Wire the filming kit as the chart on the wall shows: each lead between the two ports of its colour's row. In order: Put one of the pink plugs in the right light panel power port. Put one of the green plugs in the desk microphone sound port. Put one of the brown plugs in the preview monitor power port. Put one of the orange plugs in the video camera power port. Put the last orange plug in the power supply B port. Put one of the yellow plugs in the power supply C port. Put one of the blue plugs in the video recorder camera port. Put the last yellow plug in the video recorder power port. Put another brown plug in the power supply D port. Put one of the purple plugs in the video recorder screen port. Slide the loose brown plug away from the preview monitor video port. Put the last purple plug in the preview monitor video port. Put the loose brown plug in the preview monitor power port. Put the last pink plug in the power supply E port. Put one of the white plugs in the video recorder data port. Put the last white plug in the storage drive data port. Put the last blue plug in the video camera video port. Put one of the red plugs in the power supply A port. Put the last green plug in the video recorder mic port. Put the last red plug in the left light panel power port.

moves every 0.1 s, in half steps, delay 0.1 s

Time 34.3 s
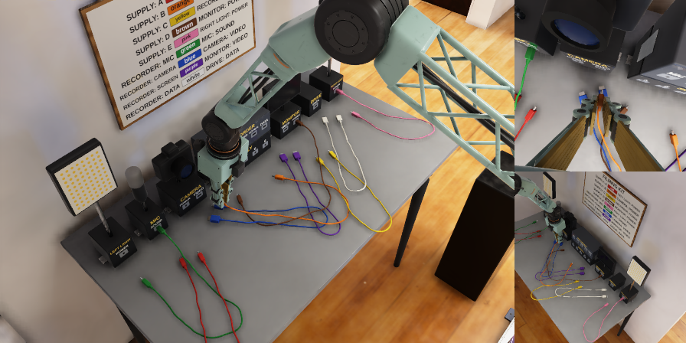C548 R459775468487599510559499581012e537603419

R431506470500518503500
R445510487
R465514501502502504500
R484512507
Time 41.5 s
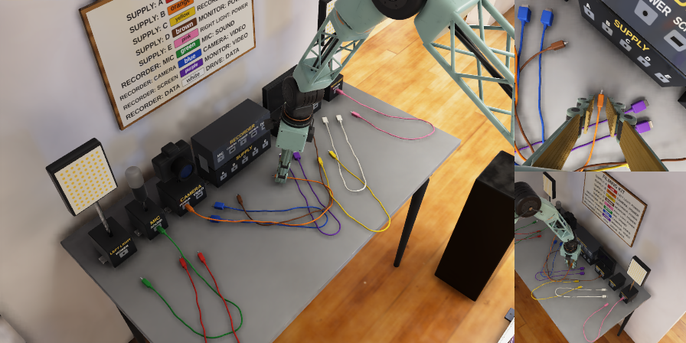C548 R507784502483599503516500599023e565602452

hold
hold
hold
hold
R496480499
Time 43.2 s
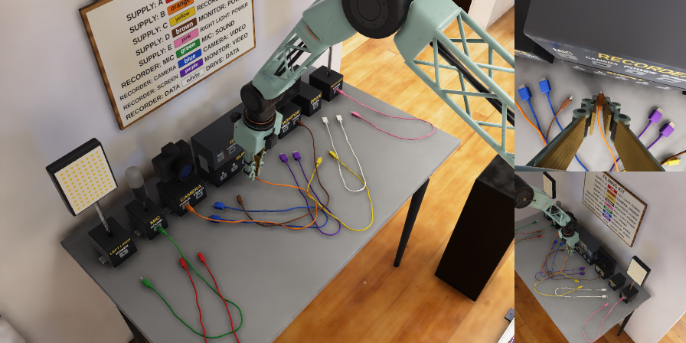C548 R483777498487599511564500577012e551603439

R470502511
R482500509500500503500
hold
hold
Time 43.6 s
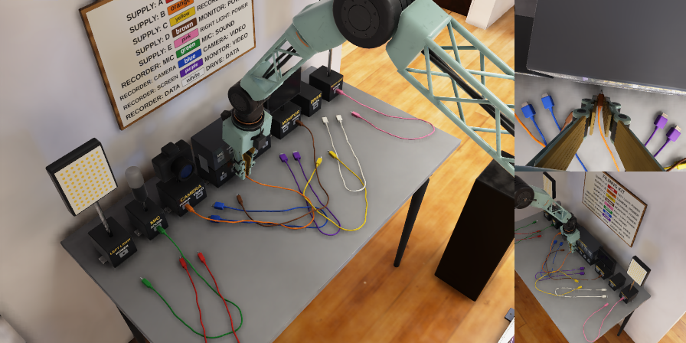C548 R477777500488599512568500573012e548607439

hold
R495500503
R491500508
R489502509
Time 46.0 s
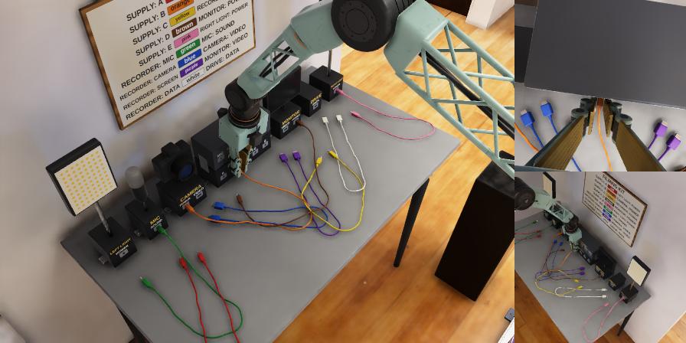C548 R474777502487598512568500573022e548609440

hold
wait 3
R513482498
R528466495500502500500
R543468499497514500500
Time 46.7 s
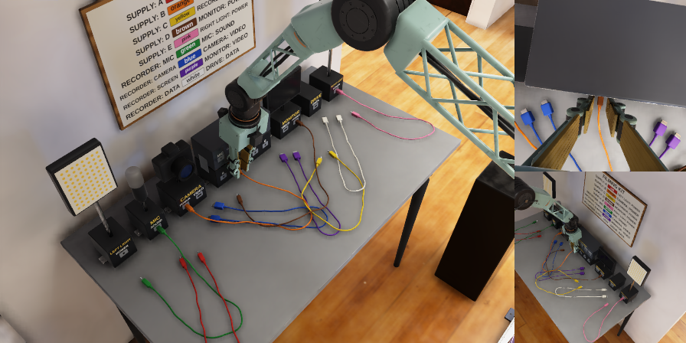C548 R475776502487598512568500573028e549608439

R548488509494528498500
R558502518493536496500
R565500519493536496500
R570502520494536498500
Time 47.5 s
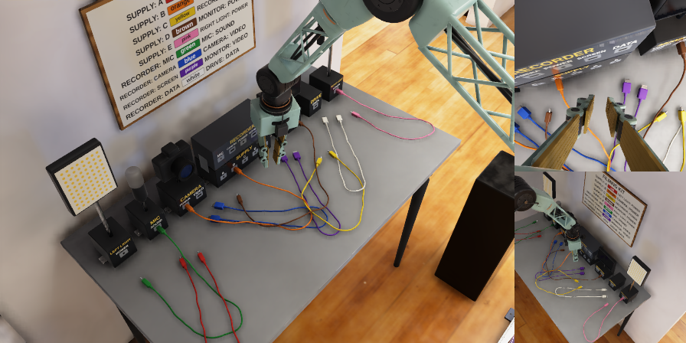C548 R502773509493599509595504532028e562598447

R570504520495536496500
R568502521495536496500
R567502520493534496500
R567502520493534496500
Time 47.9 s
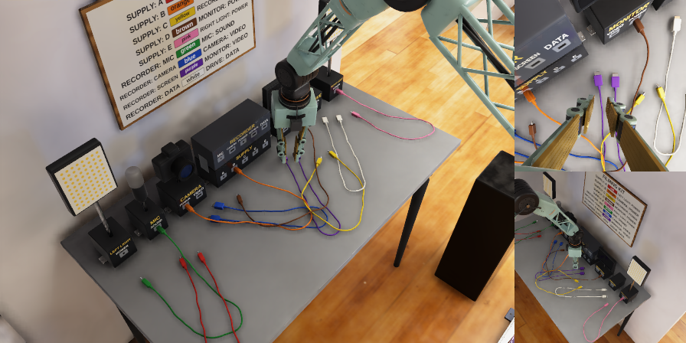C548 R516773512496600506600503508028e568597451

R567502520495534496500
R564502518495534496500
R561502518494532498500
R546504513494524498500
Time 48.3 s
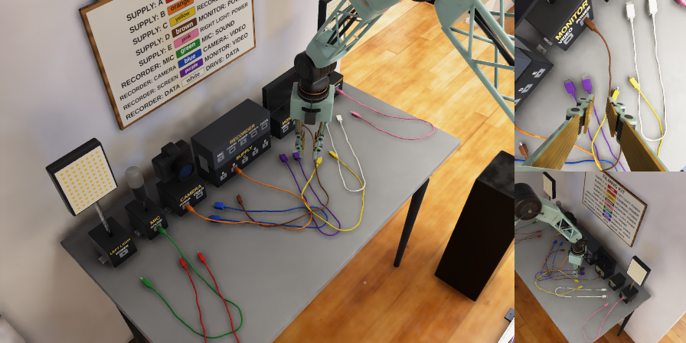C548 R530774517498600503598502482028e576596457

R532500509497516497500
R515502504500508497500
hold
hold
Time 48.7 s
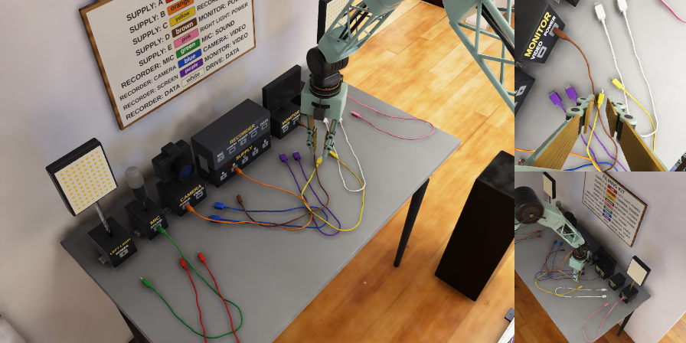C548 R538774519499600500595501468028e580596460

hold
R507498495500504500472
R512500489500510500500
R513500488500510500500
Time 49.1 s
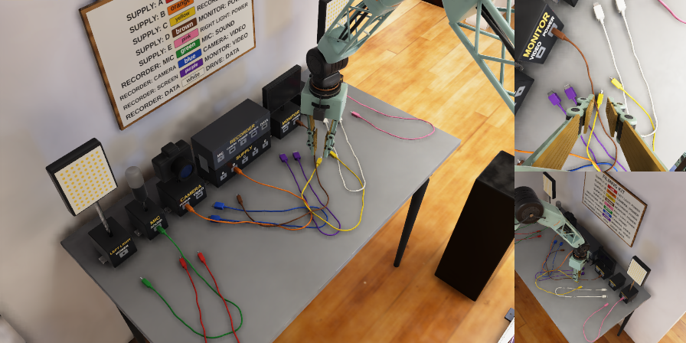C548 R539774518500600500594500466028e580595459

R511500491500508500500
R508500494
R503500497498502499500
hold
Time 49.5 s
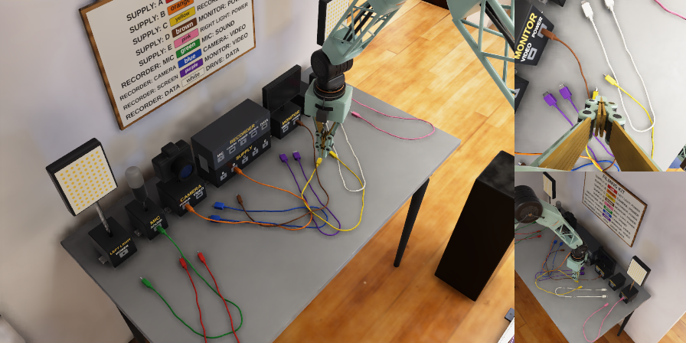C548 R541774516499600501592501462000e581594459

hold
hold
hold
R500514500
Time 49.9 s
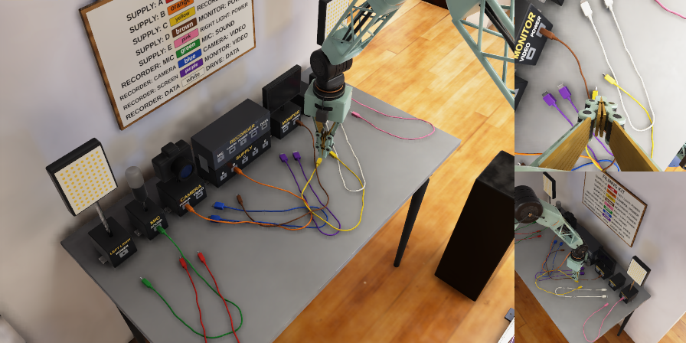C548 R541774516500600500592500461000e581594459

R499530502
R496538502
R493530502
R488516505
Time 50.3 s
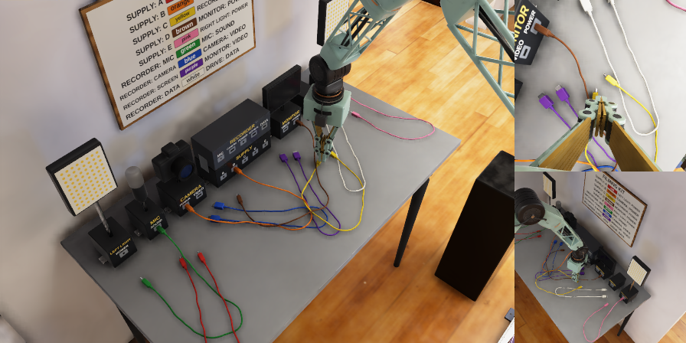C548 R540780516500600499592500461000e579598461

R484508507502500501528
R488500505
hold
hold
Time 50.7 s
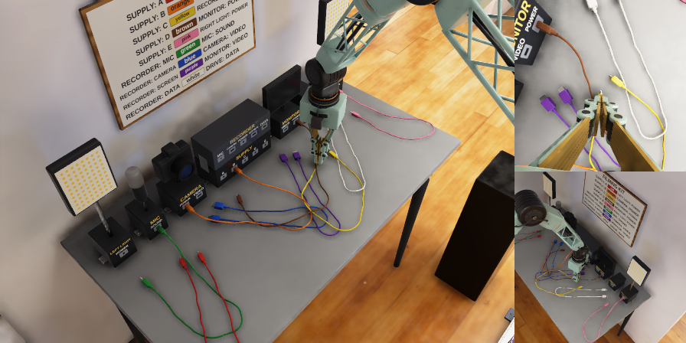C548 R538782518500600500592500461007e578601462

hold
hold
hold
hold
R500504500505500497500
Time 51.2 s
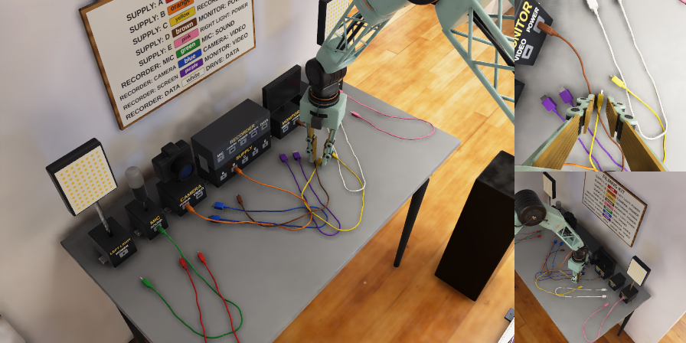C548 R538782518500600500592500461028e578601462

R498506499512500495500
R498508496516500493500
R498508496516502493500
R498508496515502492500
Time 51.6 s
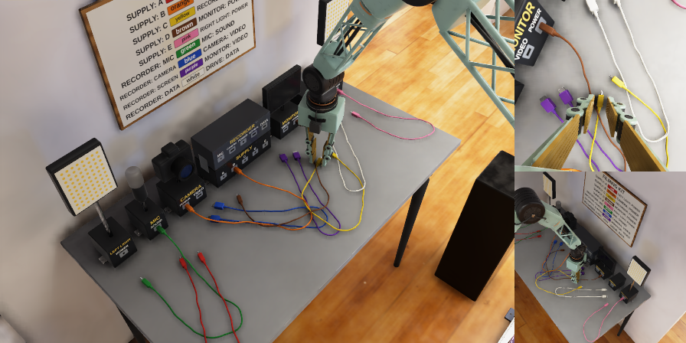C548 R538783517503600507592500461028e575600459

R498506496514500493500
hold
hold
hold
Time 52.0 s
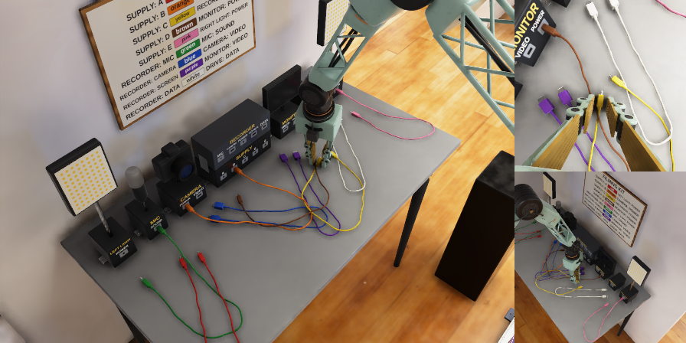C548 R537784517506599516592501460028e571600456

R498502499501500498472
hold
hold
hold
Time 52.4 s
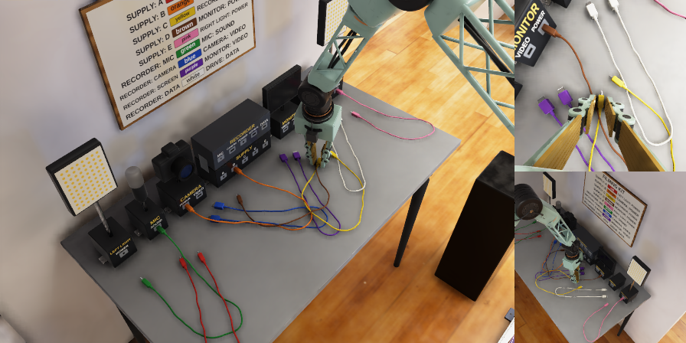C548 R537784517507598516592500460013e570600455

hold
hold
hold
hold
R494478498
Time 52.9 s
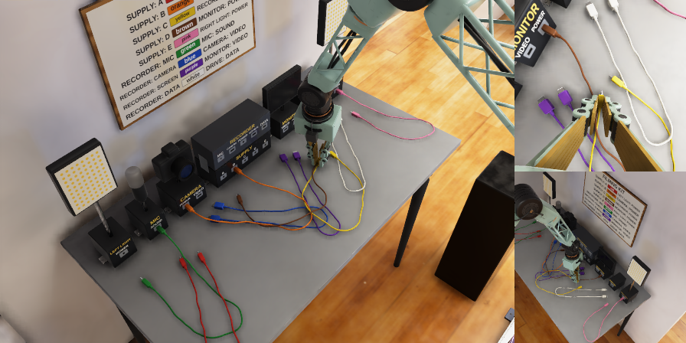C548 R537784517507598516592500460012e570600455

R485458496500498500500
R477462493498486499500
R468482494498472499500
R458494493498466499500
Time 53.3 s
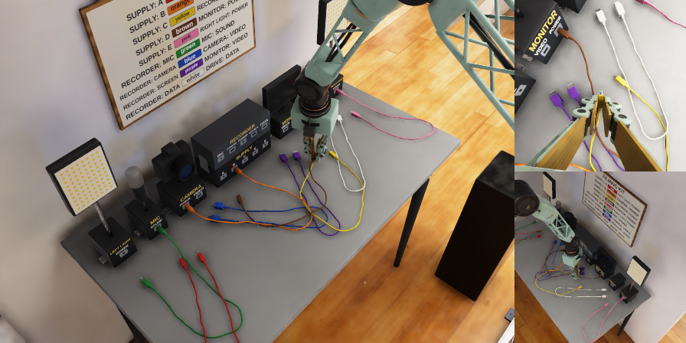C548 R533778516506598517595500468012e570596452

R452494491499464502500
R449496489500464503500
R449498486500462503500
R449496486500462503500
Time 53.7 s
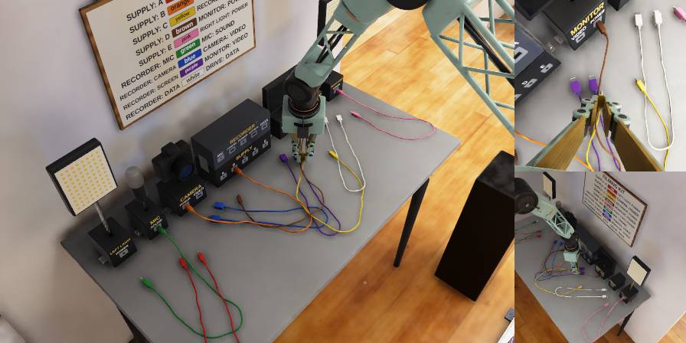C548 R523776514501598518600500495012e567596449

R449498486499464502500
R449498483496464502500
R446498480496462502500
R447498479497462503500
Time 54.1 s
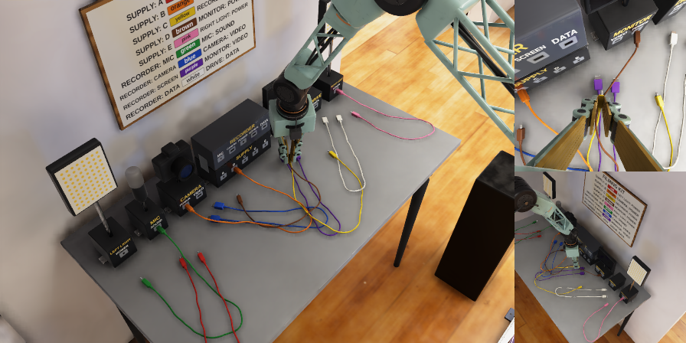C548 R512776512497598517597499522012e563597447

R448494487500464503500
R449496488499464502500
R449498488499464502500
R450498491500464503500
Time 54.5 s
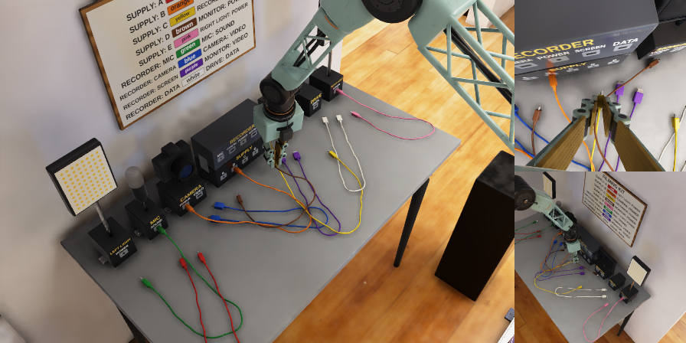C548 R500775508493599515587499549012e559599444

R452498491499464504500
R457500495499468504500
R463504497500472503500
R466510506500484503500
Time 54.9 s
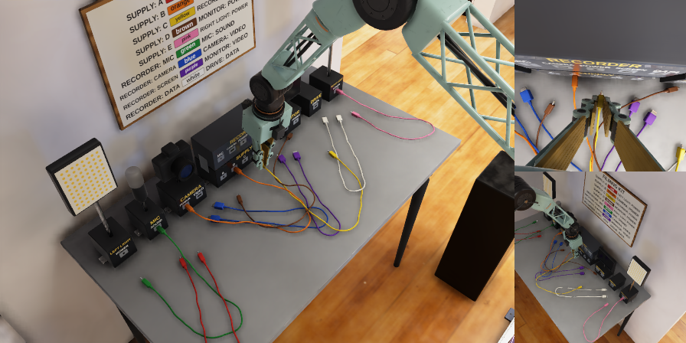C548 R490775507488598513572500570012e556602444

R471516509
R482512509
hold
R500496500502500501500
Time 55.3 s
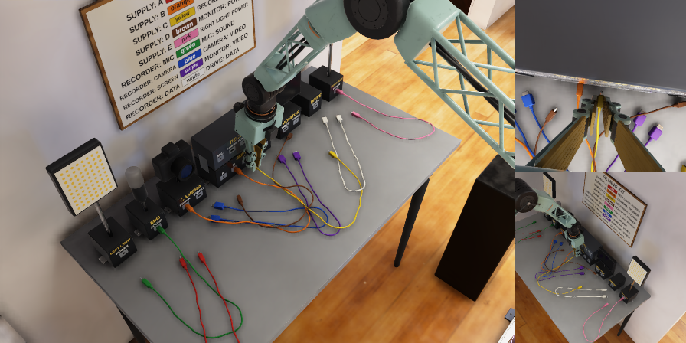C548 R485777508487598512569500573012e554606445

hold
hold
R496500505
R492502509
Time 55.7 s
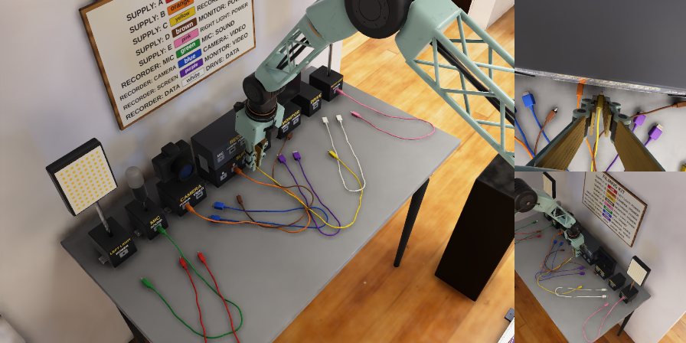C548 R485777509487598512569500573012e554606444

R489502509
R489500509
hold
hold
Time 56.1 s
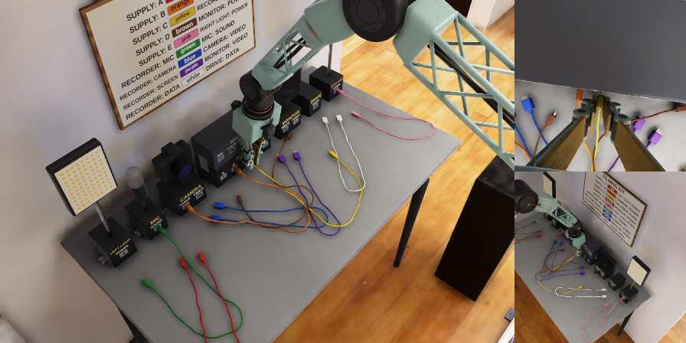C548 R483777510487598512569500573012e553608445

R497500503
hold
hold
R495498506
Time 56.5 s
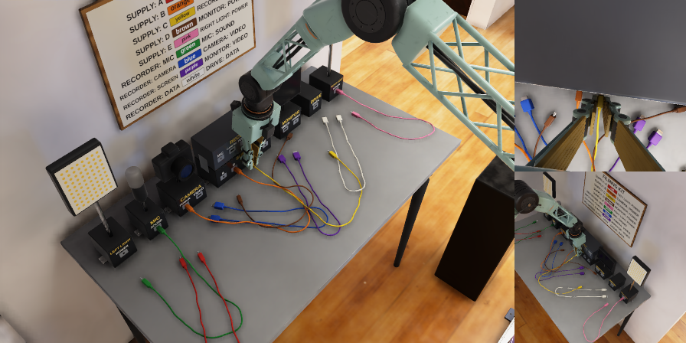C548 R483778510487599512569500573012e553609445

R488500511
R487500512
R487500512
hold
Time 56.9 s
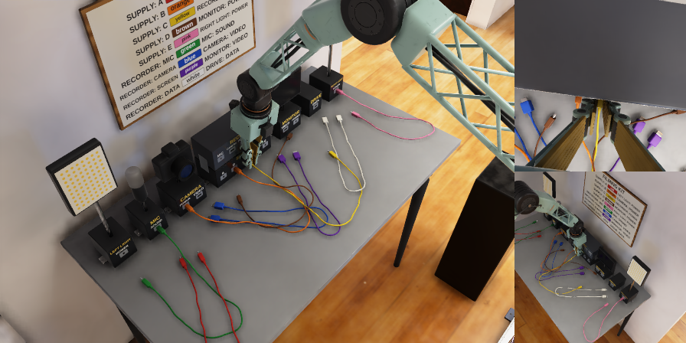C548 R482778512488599511569500573012e553610446

R494500508
R496500505
R500500500
R501500498
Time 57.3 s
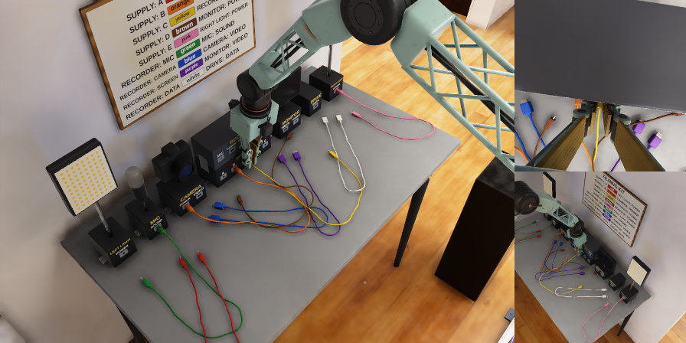C548 R482778512487599511568500573012e553610446

R503500497
R504500498
hold
hold
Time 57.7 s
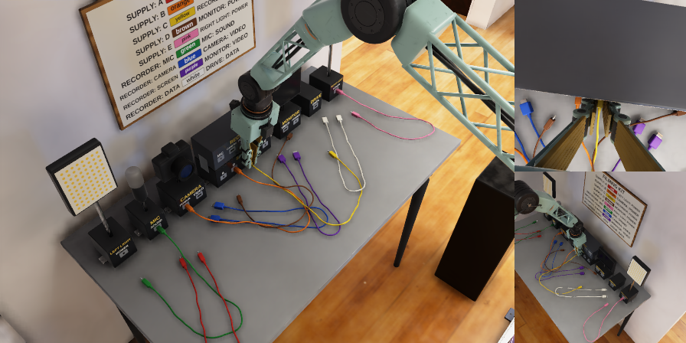C548 R482778512486598512568500573012e553609446

R503500497498500499516
hold
hold
hold
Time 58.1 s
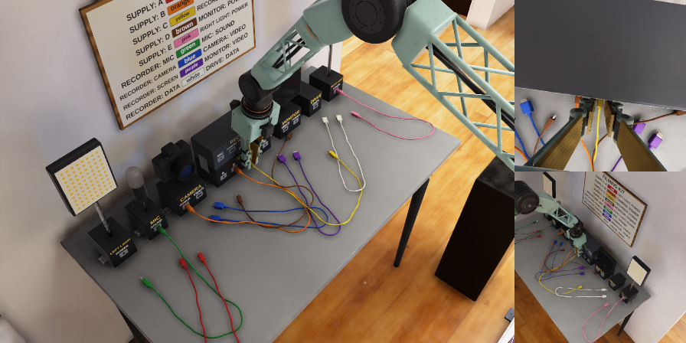C548 R482778511487598512568501573028e553609446

hold
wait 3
R510486488
R518472473500498500508
R506468453500490497500
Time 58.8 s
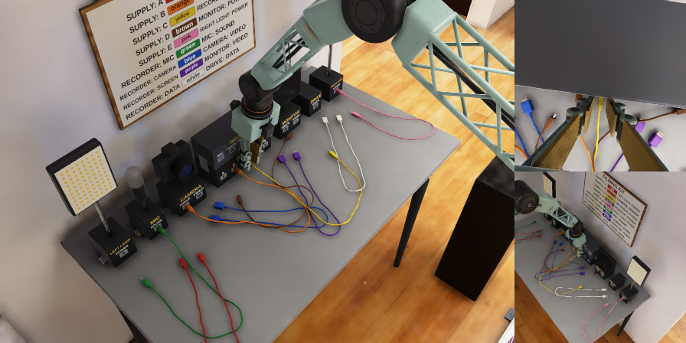C548 R483777510487598511568501573028e554608445

R485480435498482493500
R467494422495476490500
R454500419495472490500
R445504419495472490500
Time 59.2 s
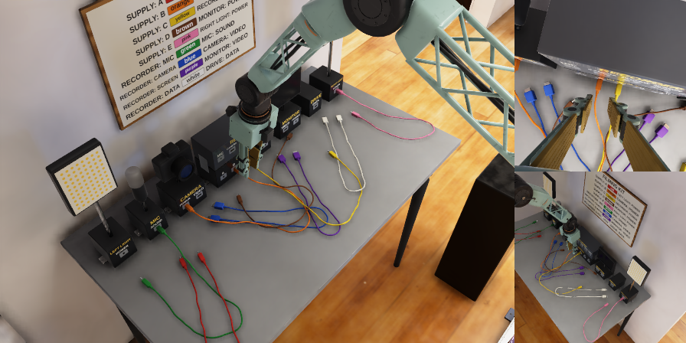C548 R481772497488599509559499581036e551601438

R444506418493472489500
R447504418493472489500
R448506419494472492500
R451506424495472493500
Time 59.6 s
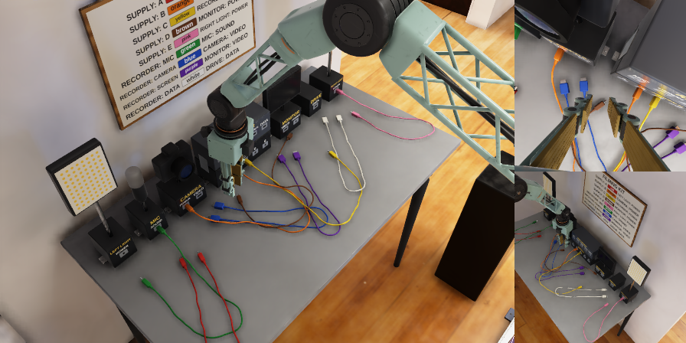C548 R469773479495600504540498592036e541605428

R456504431495474493500
R464504446495482496500
R476504464496488499500
R489502482497494500500
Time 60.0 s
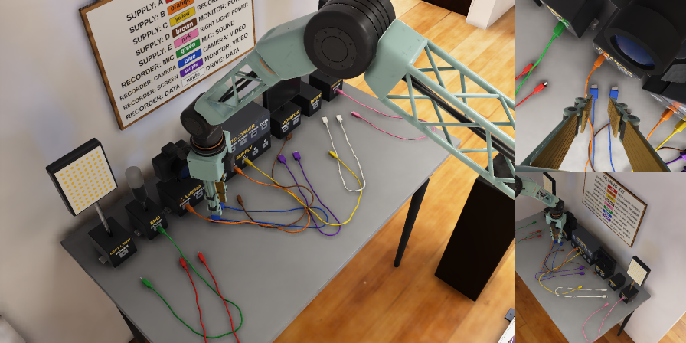C548 R459774464500600501522499597036e534609419

R498502496497498500500
hold
hold
R500498500500500500464
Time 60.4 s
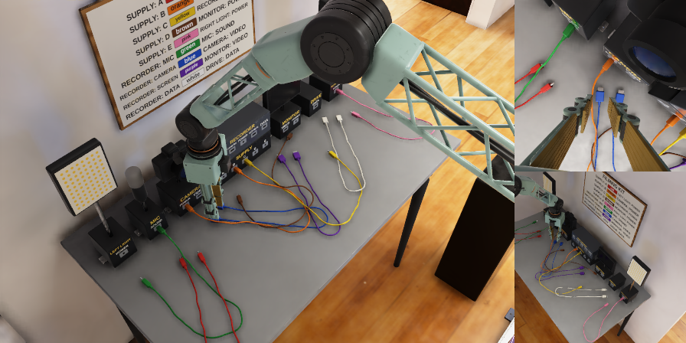C548 R458774462500600500519500598036e533610418

hold
hold
hold
hold
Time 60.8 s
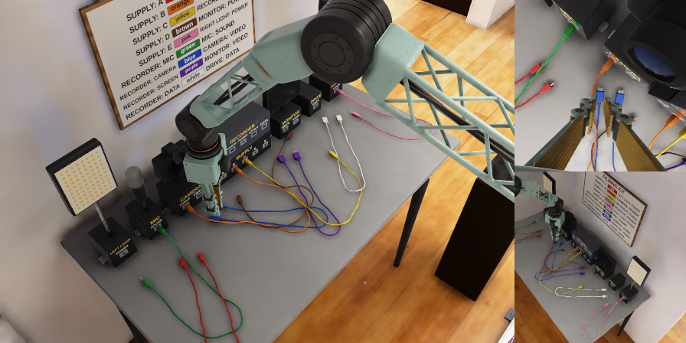C548 R458774462500600500519500598003e533610418

hold
hold
hold
R500518500500496500500
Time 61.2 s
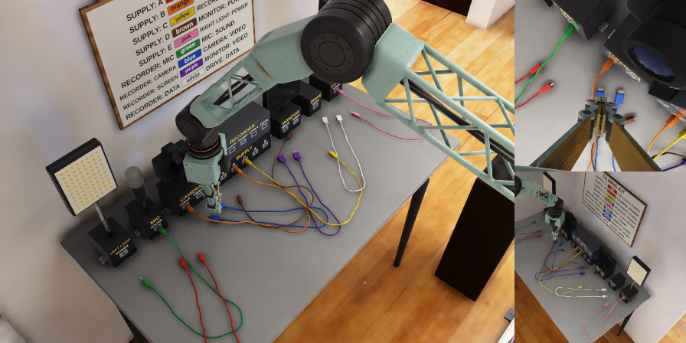C548 R458774462500600500519500598000e533610418

R501534498500492500500
R501538498500492500500
R503528500500494500536
R502516501
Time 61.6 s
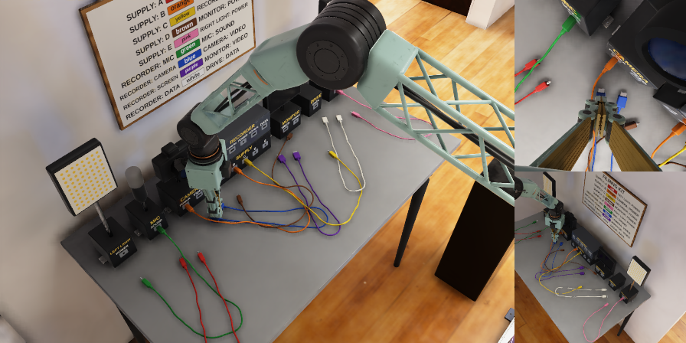C548 R458780462501600500514500599000e531613419

R500506500500498503500
hold
R500498500500500500500
hold
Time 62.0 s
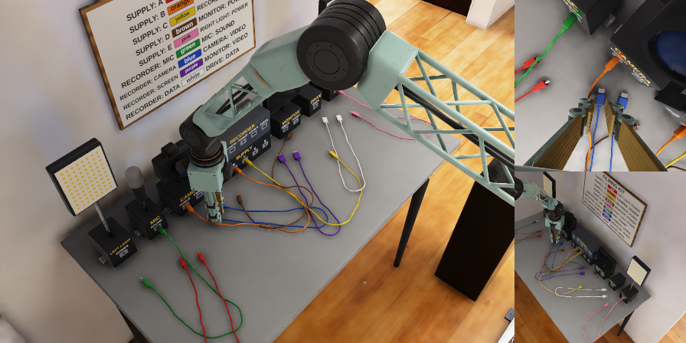C548 R458782462499600500513500599029e531614420

hold
hold
hold
hold
R500502500502500507500
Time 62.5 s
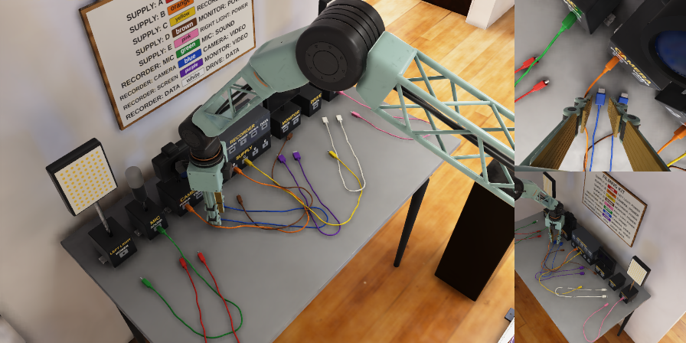C548 R458782462500600500513500599036e531615420

R500506500501500514500
R504508498501500517500
R504510498501500517500
R504506498501500517500
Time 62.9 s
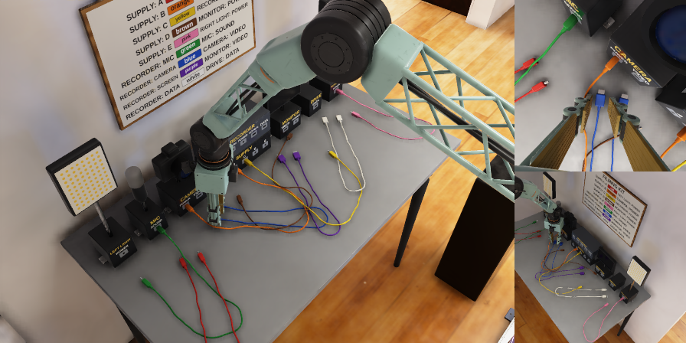C548 R458784462491600501513500599036e533611420

R503502500501500514500
R502502501
hold
hold
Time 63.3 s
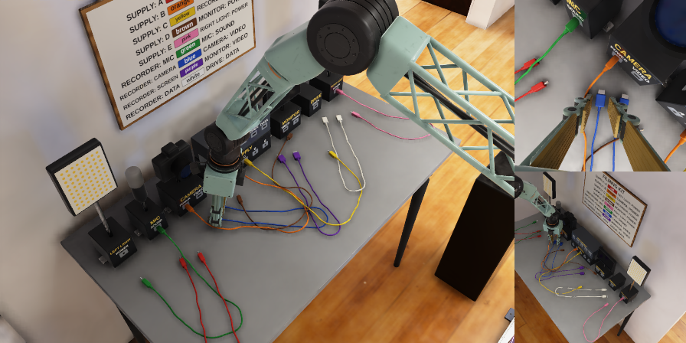C548 R459784462483598502513500599036e536608422

R500500500500500500464
hold
hold
hold
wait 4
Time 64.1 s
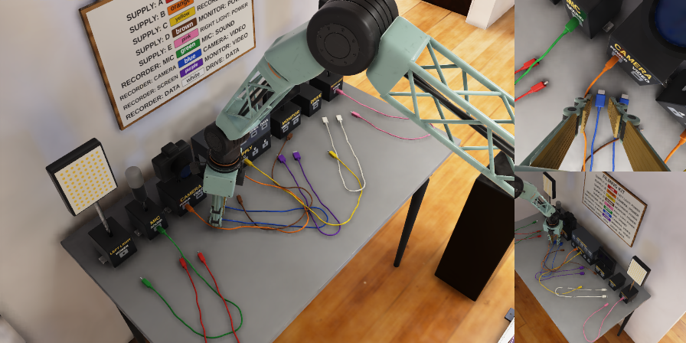C548 R459784462483598502513500599033e536608422

hold
hold
hold
hold
R511480499
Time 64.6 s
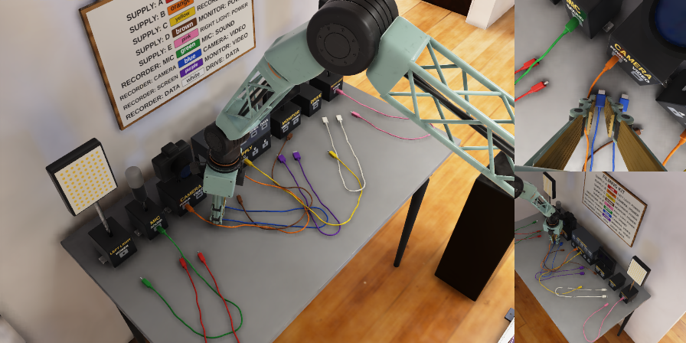C548 R459784462483598502513500599020e536608422

R523458501
R533440517500510500500
R536442535498520499500
R536452554497526497500
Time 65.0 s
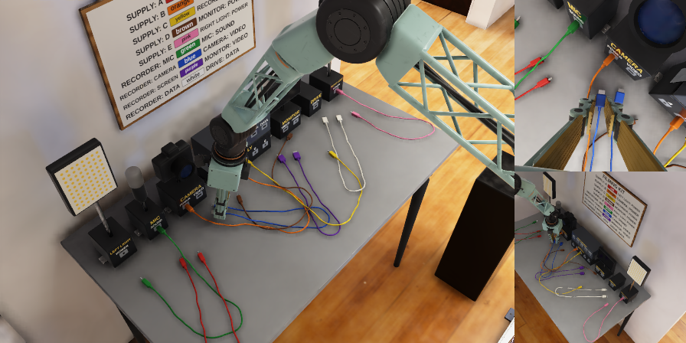C548 R463776463482598504516499599020e540600421

R534460565498532496500
R532464574500536497500
R532464574501536498500
R532464574503536500500
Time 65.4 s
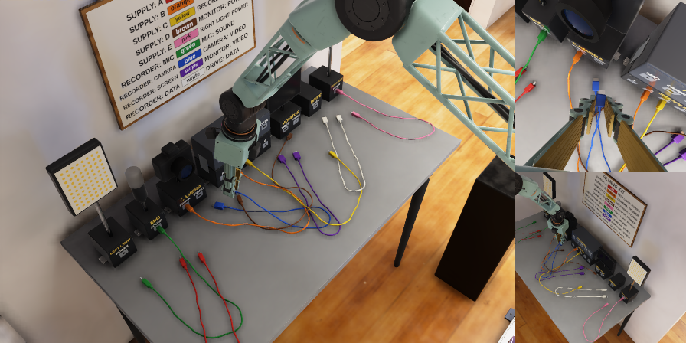C548 R471767476484598506539501592020e548594426

R531466571501536498500
R527468565501534498500
R516474555501528498500
R502484547504518498500
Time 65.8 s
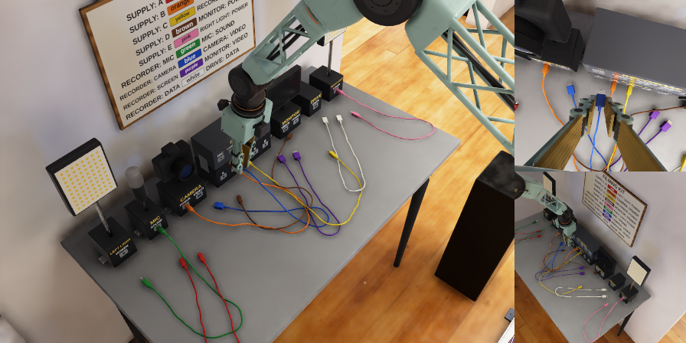C548 R477759492486599509562502578020e554592432

R493492536
R490498518
R496498505
R500500500502500501500
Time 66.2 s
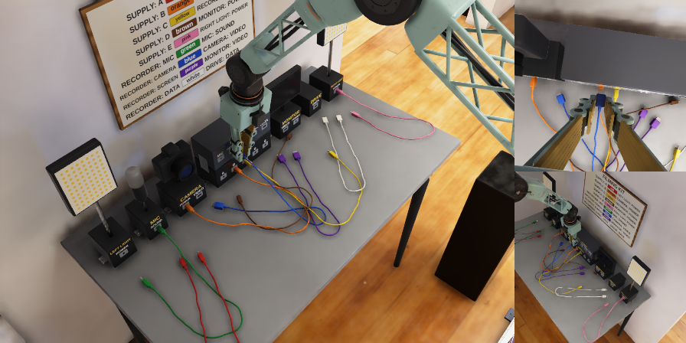C548 R477757500488599511568500573020e554594434

hold
hold
hold
R496498502
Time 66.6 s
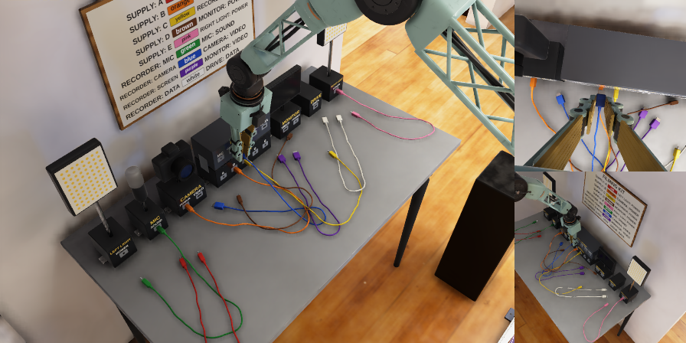C548 R477757500487598512568500573020e555593434

R492498506
R489500509
R489502509
hold
